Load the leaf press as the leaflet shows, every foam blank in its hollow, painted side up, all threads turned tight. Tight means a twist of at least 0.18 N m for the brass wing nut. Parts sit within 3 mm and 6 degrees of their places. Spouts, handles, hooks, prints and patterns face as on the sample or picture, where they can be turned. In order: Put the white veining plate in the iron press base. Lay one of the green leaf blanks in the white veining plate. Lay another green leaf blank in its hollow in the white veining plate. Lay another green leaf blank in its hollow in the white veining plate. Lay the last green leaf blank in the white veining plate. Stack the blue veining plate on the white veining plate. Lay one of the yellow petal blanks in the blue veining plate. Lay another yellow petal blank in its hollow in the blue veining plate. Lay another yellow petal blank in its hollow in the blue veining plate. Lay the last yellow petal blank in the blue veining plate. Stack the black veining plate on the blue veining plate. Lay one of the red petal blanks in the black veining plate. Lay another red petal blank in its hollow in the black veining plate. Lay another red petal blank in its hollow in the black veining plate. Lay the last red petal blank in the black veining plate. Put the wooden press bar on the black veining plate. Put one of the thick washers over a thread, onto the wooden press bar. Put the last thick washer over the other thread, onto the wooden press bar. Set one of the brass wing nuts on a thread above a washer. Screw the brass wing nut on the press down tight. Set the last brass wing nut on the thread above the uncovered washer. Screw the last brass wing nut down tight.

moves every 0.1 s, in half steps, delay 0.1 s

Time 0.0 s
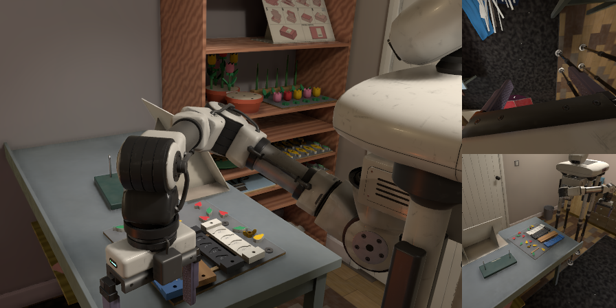C521 R477608370500600500574500567110e497564457

hold
R500496500
R500482500e500482500
R500464500e500464500
R500450500e500452500
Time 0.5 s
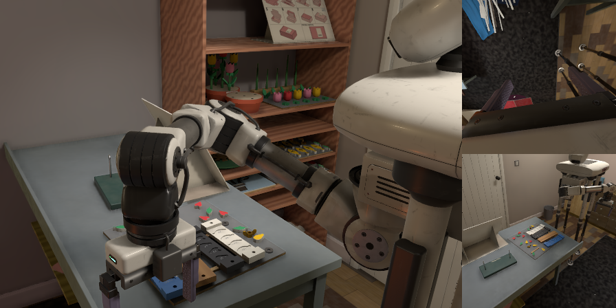C521 R477605370500600500574500567110e497563457

R500444500e502450500
R500450500e502454500
R500458500e500458500
R500460500e500458500
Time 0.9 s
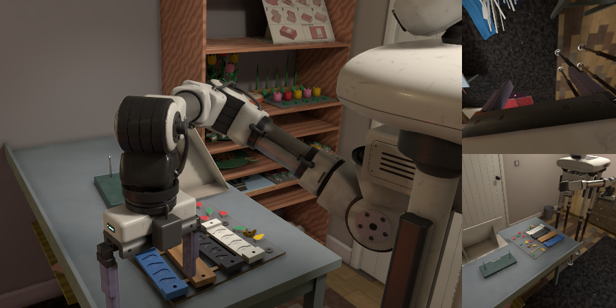C521 R477594370500600500574500567110e497553456

R500458500e500458500
R500466500e498462500
R500480500e497472503
hold
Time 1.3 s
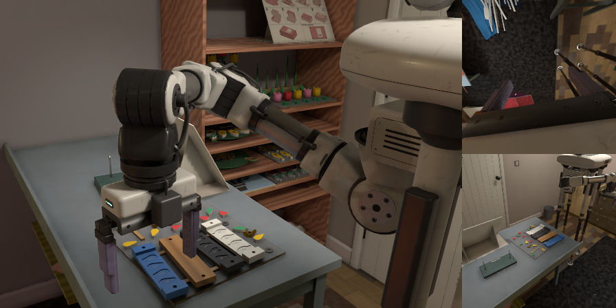C521 R477586370500600500574500567110e497543457

hold
hold
hold
hold
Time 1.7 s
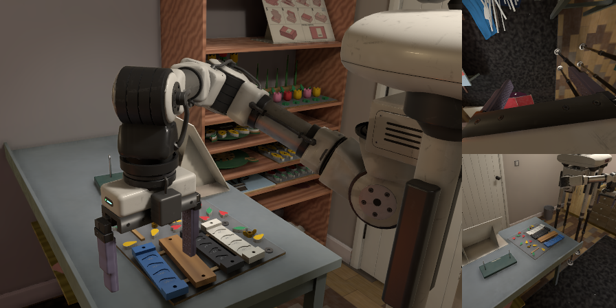C521 R477587370500600500574500567110e497543457

B500498500
B500494500
B500488500
B500482500
B500477500
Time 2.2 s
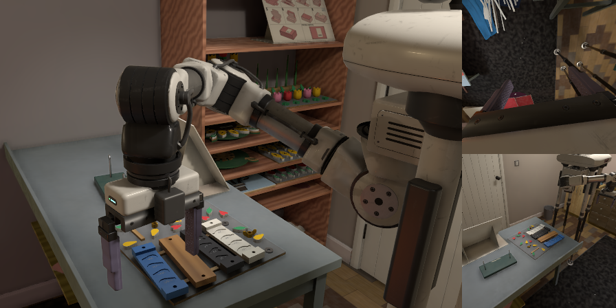C521 R479587371500600500574500567110e498543458

B500472500
B499467500
B499463501
B499460501
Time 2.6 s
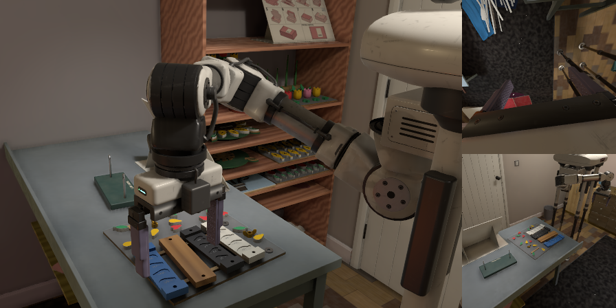C521 R488587380500600500574500567110e509543468

B500458501
B500457500
B500456500
B499455500
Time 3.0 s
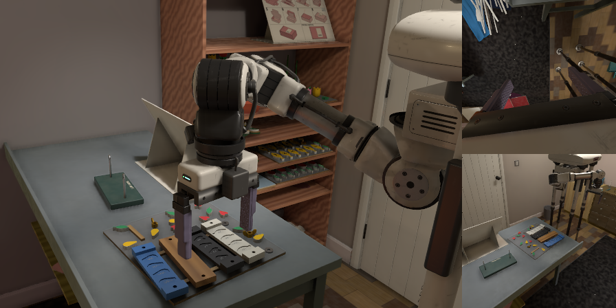C521 R500587390500600500574500567110e519543477

B499456500
B500458500
B500460501
B500462501
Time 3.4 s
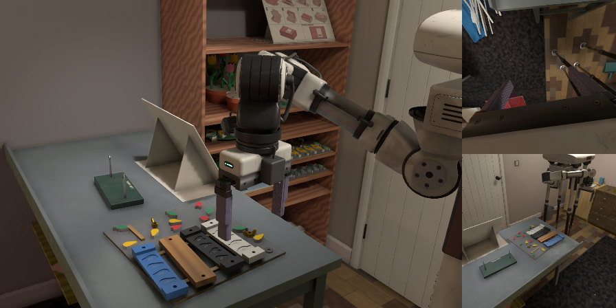C521 R513586402500600500574500567110e532543489

B499466500
B499471500
B500476500
B500480500
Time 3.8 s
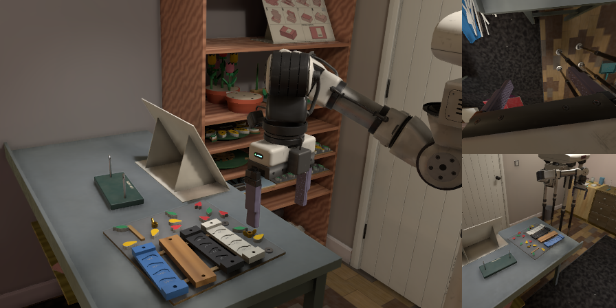C521 R524586412500600500574500568110e543543498

B500486500
B500492500
hold
B500498502
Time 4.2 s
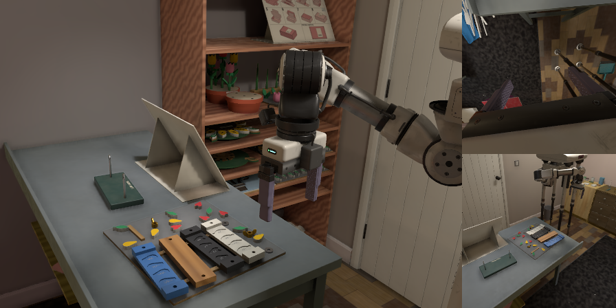C521 R529586416500600500574500568110e547543503

B500496505
B501492509
B502489512
B502486515
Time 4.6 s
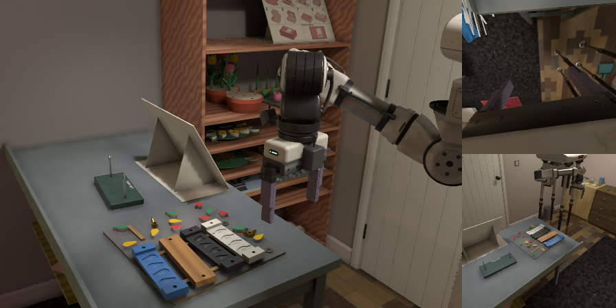C521 R530587415500600500573500569110e547543502

B502484518
B503481521
B503478524
B504476526
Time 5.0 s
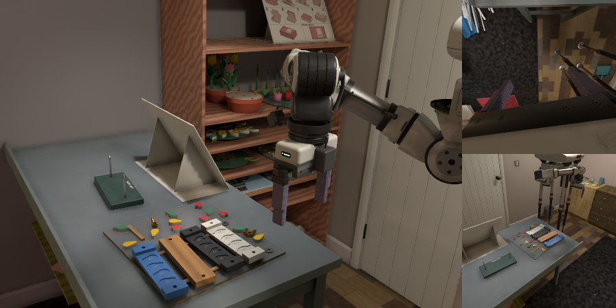C521 R534587414500600500569500572110e547543502

B504474529
B505471532
B505469535
B506467537
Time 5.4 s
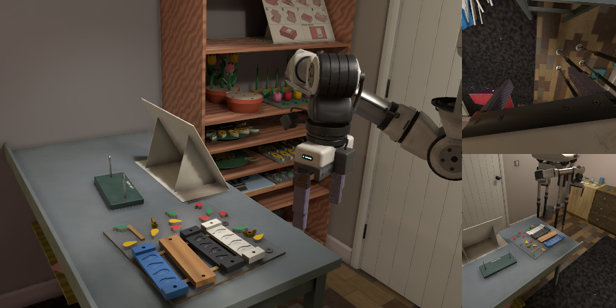C521 R541587412500600500563500577110e548543500

B506465539
B506463541
B506461543
B507460545
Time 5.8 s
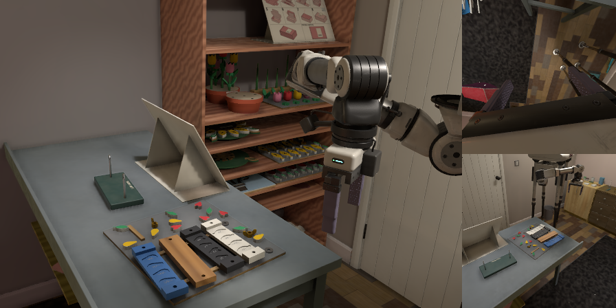C521 R551587410500600500554500584110e548543499

B507458547
B508457549
B508455550
B508454551
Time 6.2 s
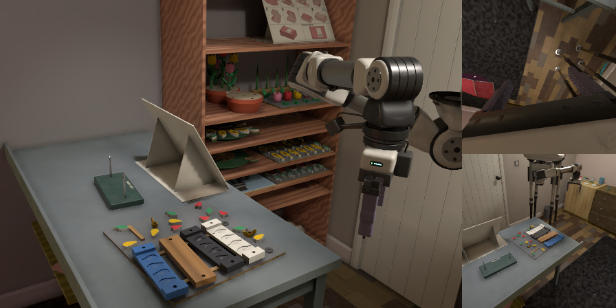C521 R564587410500600500543500590110e548543497

B508454551
B509453552
B509452553
B509452554
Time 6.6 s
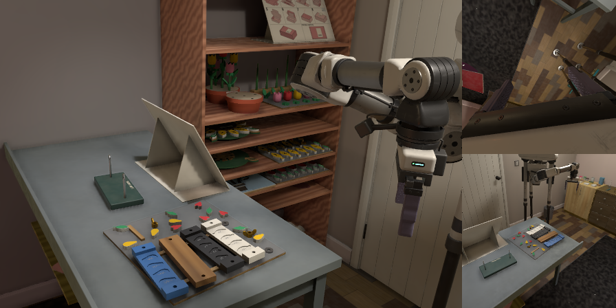C521 R579587411500600500527500596110e550543495

B509452554
B509452554
B508452554
B508452554
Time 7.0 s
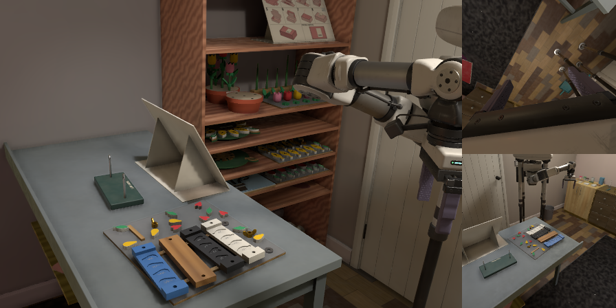C521 R593587415500600500512500599110e551543493

B509452553
B509453552
B508454551
B508455551
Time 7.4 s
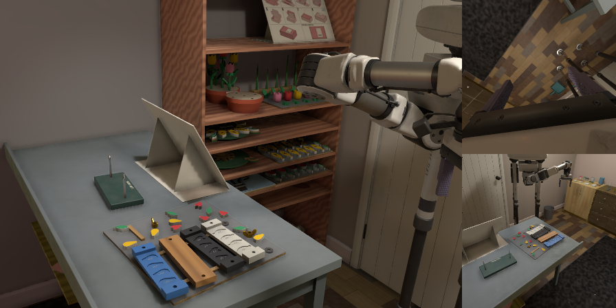C521 R604587420500600500499500600110e552543492

B508456550
B508458548
B507459546
B507460544
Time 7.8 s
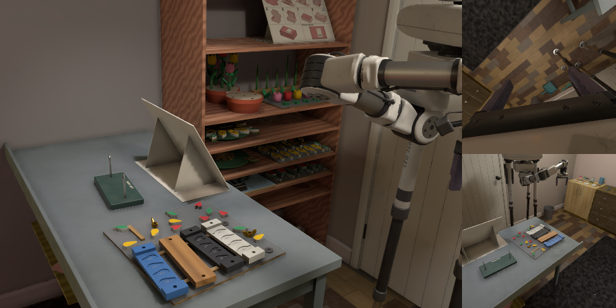C521 R616587427500600500484500599110e554543490

B506462542
B506464540
B506466538
B505468536
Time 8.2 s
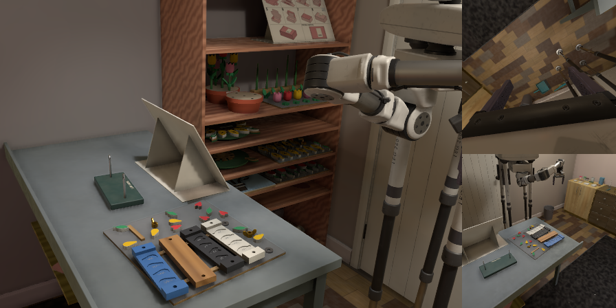C521 R624587434500600500472500596110e555543490

B505470533
B504473531
B504475528
B503477525
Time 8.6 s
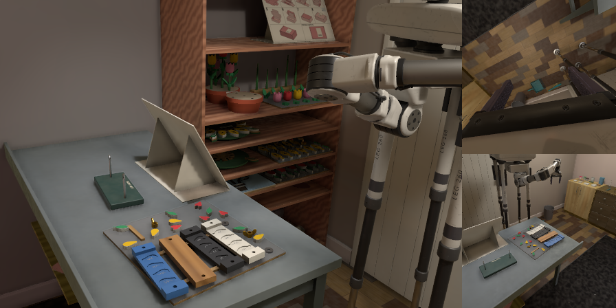C521 R631586441500600500463500593110e556543489

B503480522
B503483520
B502485517
B502488513
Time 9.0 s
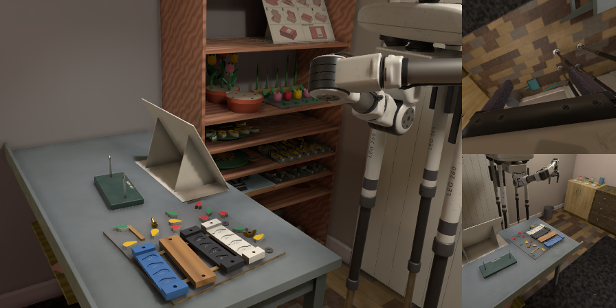C521 R635586445500600500457500590110e557543489

B501491510
B501494507
hold
B501498501
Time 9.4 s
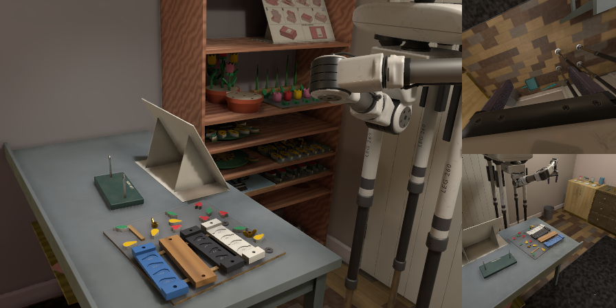C521 R636587448500600500454500589110e558543489

B501495500
B503489500
B505483500
B507477500
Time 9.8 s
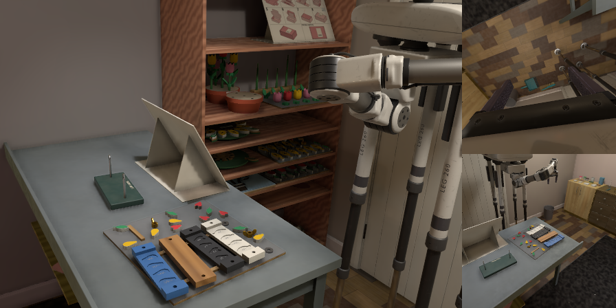C521 R636587449500600500454500589110e557543490

B508472500
B509468500
B510464500
B511461500
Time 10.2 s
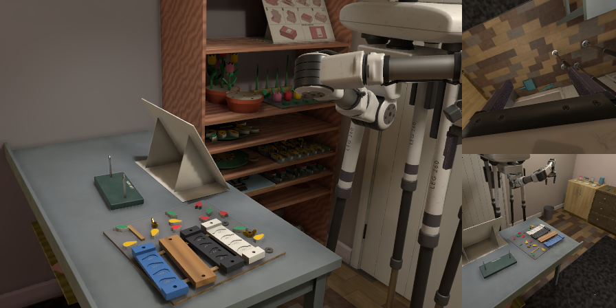C521 R628587457500600500454500589110e549543498

B511458500
B512456500
B512455500
B513455500
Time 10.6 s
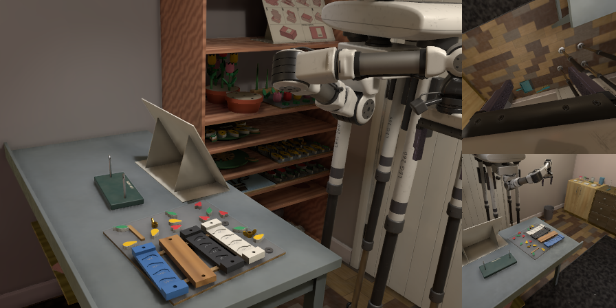C521 R614587472500600500454500589110e533543514

B512456500
B512458501
B511460501
B511462500
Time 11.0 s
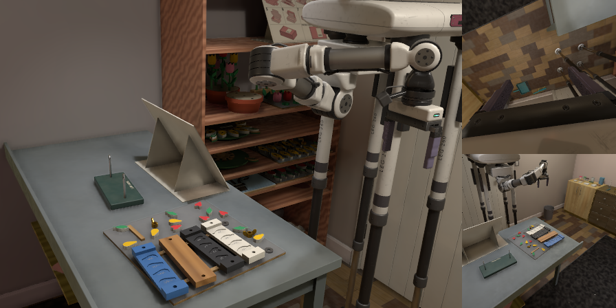C521 R603587484500600500454500589110e524543525

B510466500
B508470500
B507475500
B505480500
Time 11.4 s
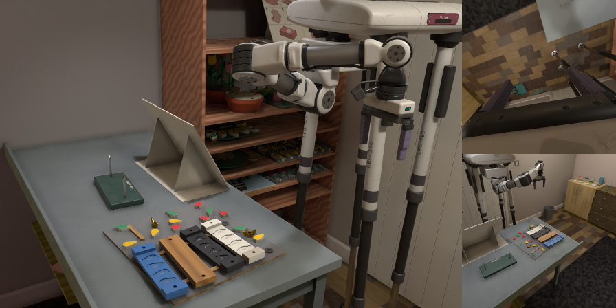C521 R592587494500600500454500589110e514543535

B504486500
B502492500
hold
hold
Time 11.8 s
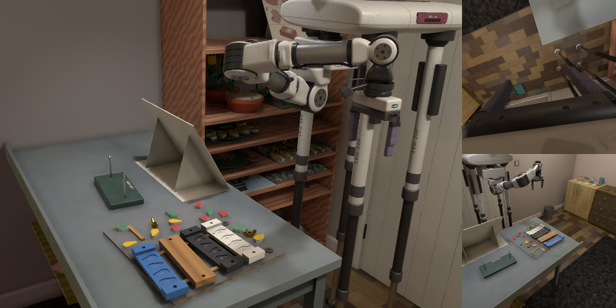C521 R588586499500600500454500589110e509543540

hold
hold
hold
R490508502500486500500
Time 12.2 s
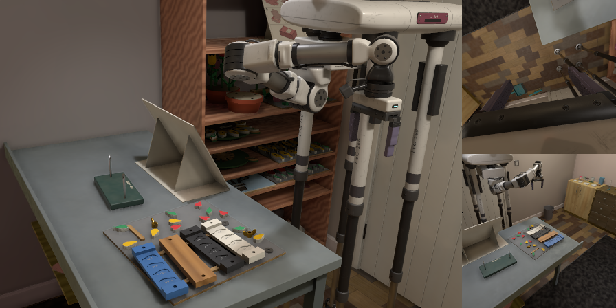C521 R588587499500600500454500589110e509543540

R480516503500470500500
R474522502500462500500
R474522502500460500500
R474520504500460500500
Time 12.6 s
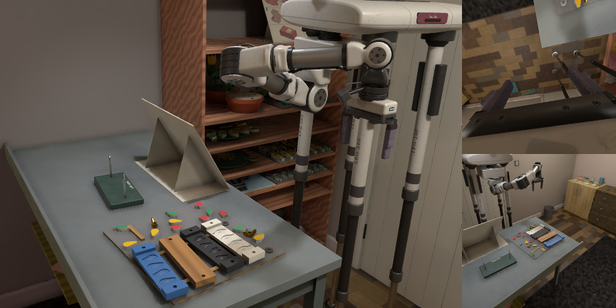C521 R585589500500600500440500580110e506546541

R474520504500462500500
R476520504500462500500
R476520504500460500500
R476518504500460500500e483500521
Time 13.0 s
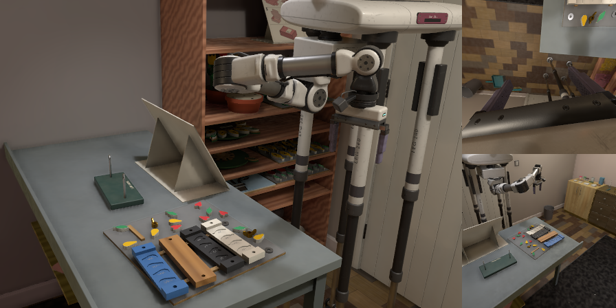C521 R579594501500600500420500560110e502553543

R476518504500462500500e483490525
R476518504500462502500
R476520504500462500500
R476520502500460500500
